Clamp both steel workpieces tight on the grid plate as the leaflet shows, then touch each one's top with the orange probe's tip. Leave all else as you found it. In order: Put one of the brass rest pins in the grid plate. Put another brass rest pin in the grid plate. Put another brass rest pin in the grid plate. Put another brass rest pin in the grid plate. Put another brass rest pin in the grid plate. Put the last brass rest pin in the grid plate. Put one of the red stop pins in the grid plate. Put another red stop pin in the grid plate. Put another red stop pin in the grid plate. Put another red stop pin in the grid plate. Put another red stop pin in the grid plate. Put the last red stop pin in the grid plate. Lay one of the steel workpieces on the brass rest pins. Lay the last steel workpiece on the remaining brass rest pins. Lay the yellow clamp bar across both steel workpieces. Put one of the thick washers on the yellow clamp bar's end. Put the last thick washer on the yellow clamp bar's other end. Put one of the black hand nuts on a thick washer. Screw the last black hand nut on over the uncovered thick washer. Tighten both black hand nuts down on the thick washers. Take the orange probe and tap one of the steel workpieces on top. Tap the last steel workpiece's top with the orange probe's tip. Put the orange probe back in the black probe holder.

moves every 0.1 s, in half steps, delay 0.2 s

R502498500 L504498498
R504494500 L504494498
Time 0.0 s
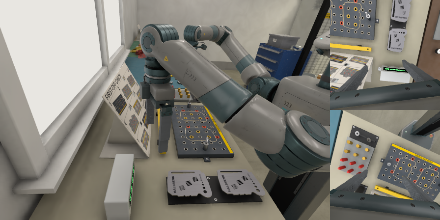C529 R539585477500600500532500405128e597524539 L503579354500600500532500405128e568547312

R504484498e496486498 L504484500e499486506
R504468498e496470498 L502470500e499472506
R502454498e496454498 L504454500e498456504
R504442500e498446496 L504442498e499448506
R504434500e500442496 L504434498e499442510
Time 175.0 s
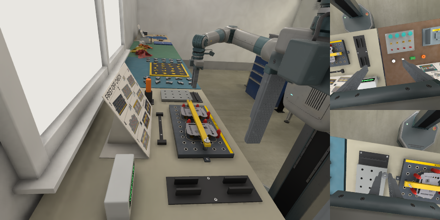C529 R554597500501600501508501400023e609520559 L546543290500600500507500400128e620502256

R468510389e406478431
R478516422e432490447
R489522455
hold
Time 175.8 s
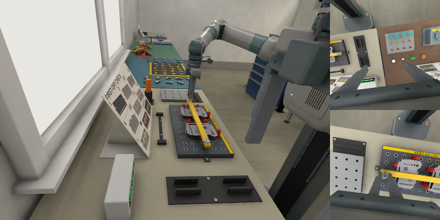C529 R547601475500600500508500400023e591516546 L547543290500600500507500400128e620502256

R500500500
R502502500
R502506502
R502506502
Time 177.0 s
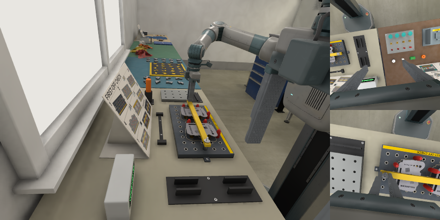C529 R547607475501600500508500400023e590519546 L547543289500600500507500400128e620502256

hold
hold
R502500500500500500517
hold
R502500500
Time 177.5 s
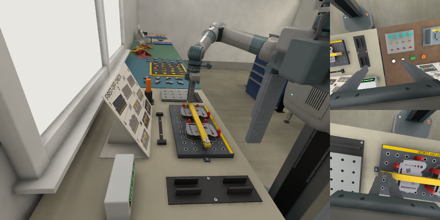C529 R547608475500600500508500400023e589519546 L547543290500600500507500400128e620502256

hold
R502498500
R502488500
R502476500
R502458500
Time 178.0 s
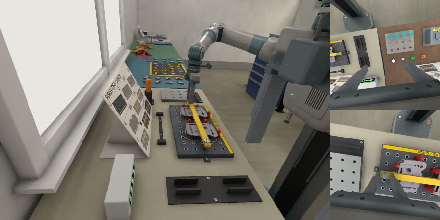C529 R547608475500600500508500400040e589519546 L547543290500600500507500400128e620502256

R502448502e506474499
R502450502
R502462502
R502478500
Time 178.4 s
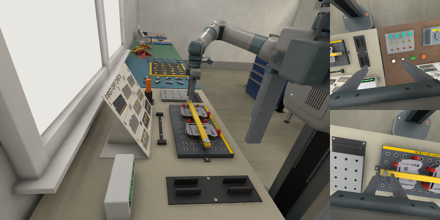C529 R547600475500600500508500400040e591515546 L547543290500600500507500400128e620502256

hold
hold
hold
hold
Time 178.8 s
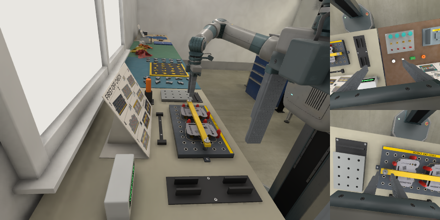C529 R547597475500600500508500400040e591514546 L547543289500600500507500400128e620502256

B505493500
B513482500
B522471500
B529462500
B533456500
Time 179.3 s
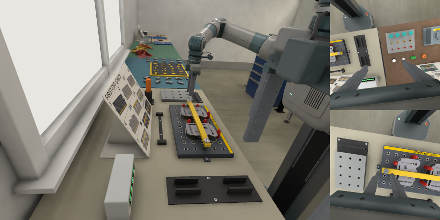C529 R544596479500600501508501400040e586514552 L544543293500600501507501400128e614502262

B534454500
B533456499
B529461500
B522470500
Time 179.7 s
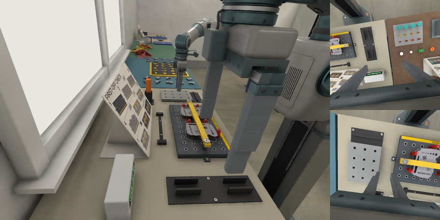C529 R527598498501600500508500400040e570514571 L526543313500600500507500400128e599502280

B514481500
B506492500
hold
hold
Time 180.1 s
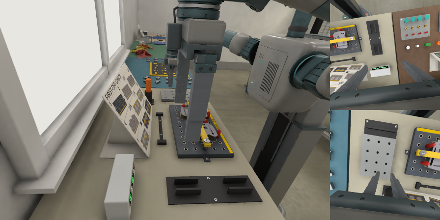C529 R518598510501600500508500400040e562514580 L517543324500600499507499400128e592502289

hold
hold
hold
hold
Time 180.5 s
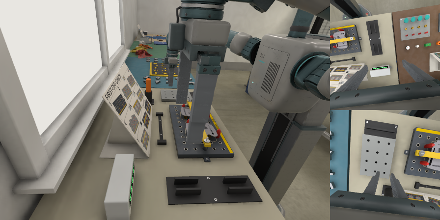C529 R518597508500600501508500400040e562514579 L518543322500600500507500400128e592502289

hold
hold
hold
hold
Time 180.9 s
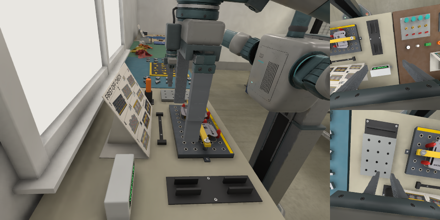C529 R518597509500600500508500400040e562514579 L518543323500600500507500400128e591502289

R498498502500500500510
R485498508500498500500
R463496516500496500500
R433496529500494500500
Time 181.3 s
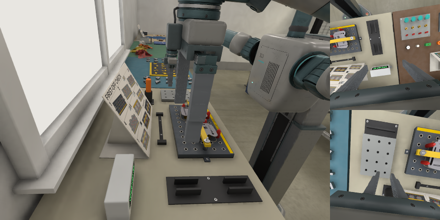C529 R518597509500600500508500400050e562514579 L518543323500600500507500400128e591502289

R406494540500492500500
R386494544500490502500e467504471
R378494541500488502500e458500460
R373494531500488502500e446504447
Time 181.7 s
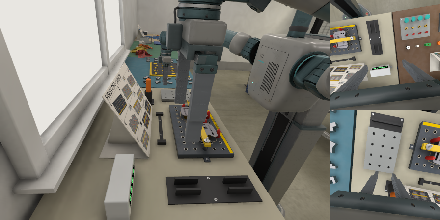C529 R505596514501600500512500401050e559515576 L518543323500600500507500400128e591502289

R369494518500488502500e434504430
R369494496500488502500
R371498477500488502500
R377510461500486504500
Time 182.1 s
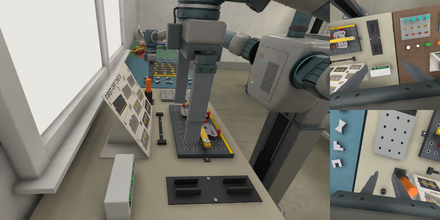C529 R482596519501600500519499402050e548516565 L518543323500600500507500400128e592502289

R387528456500486504500
R411560461502486504500
R439584472502488504500
R468584485500490504500
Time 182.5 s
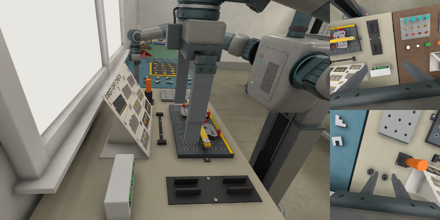C529 R460599512502600499527499404050e535522547 L518543323500600500507500400128e592502289

R487564495
R498536500500496502500
hold
hold
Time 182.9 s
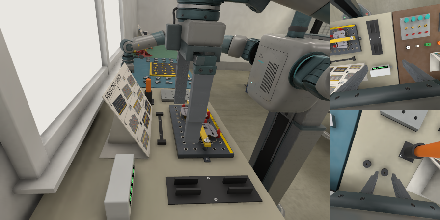C529 R454612509501600499532499405050e532529541 L518543323500600500507500400128e592502289

hold
hold
hold
hold
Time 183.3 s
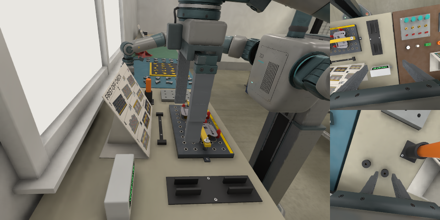C529 R454613509501600500533500406050e532530541 L518543323500600500507500400128e592502289

hold
hold
R502498502
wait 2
R502510504
R502522504
R502532504
R502536502e495536492
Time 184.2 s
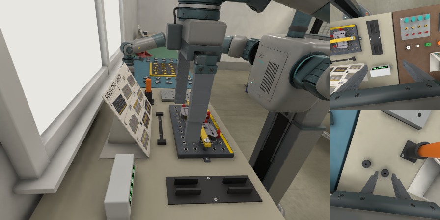C529 R454615510501600500533500406050e532531541 L518543323500600500507500400128e592502289

R502536502e497536492
R504530502e499536494
R502518502
hold
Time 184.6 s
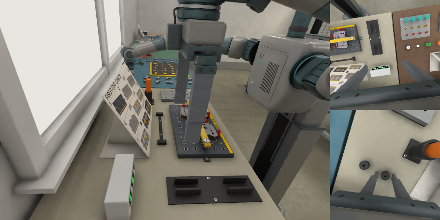C529 R454622510501600500533500406050e531536541 L518543323500600500507500400128e592502289

hold
R504498500500500502460
R504498500500500502460
R502498502500500500462
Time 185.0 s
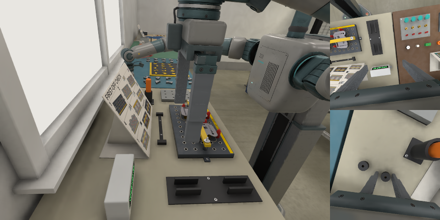C529 R454623510500600500533500406038e531537541 L518543323500600500507500400128e592502289

hold
hold
hold
R504478500
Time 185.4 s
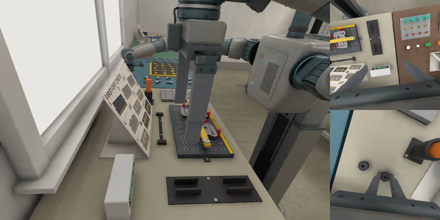C529 R454623510500600500533500406032e531537541 L518543323500600500507500400128e592502289

R502454500
R502420502
R502394502
R504376502
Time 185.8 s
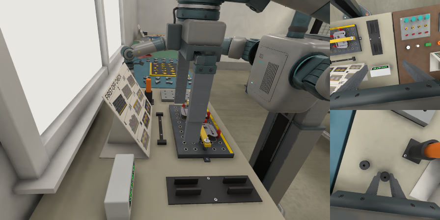C529 R454616510500600500533500406032e532534542 L518543323500600500507500400128e592502289

R504368500
R507368493
R514372484
R534390460e507440493
